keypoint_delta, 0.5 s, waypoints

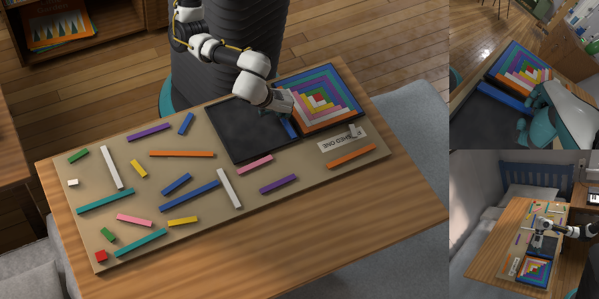R 211 1521 1030, -1 100 3, 94 0 33, 13, tips 18 27 107, 17 66 108, 6 43 74, -10 40 66, -22 39 59. Base. Camera 1563, 4 86 51, 100 -4 0

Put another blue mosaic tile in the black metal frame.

R392489386500500518510500476i500500500m500500500r500500499l500500500 B500500500
